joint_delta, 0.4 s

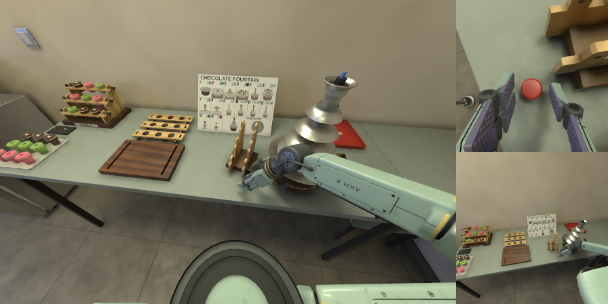R joints 92 110 -95 136 -64 45 149, 584 -23 42, 22 46 -86, 90 -43 0, 42. Torso joints 619. Base. Camera 237 10 550, 70 9 -71, 12 -99 0

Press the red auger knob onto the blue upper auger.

R483501477501478479515500 B500500500
